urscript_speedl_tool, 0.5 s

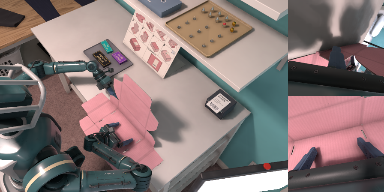R -104 1147 584, 66 53 53, 63 0 -78, 110. L -162 1122 791, 55 64 -54, 47 -77 -44, 0. Base. Camera 1965, 0 81 58, 100 0 0

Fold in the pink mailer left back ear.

speedl(in_tool([0.004, 0.002, 0.005, 0.00, -0.51, 0.01]), a=5) # right
rq_move(1) # right
speedl(in_tool([-0.054, -0.009, -0.021, 0.11, 0.12, -0.08]), a=5) # left
rq_move(255) # left
set_base([0.000, 0.000, 0.000])
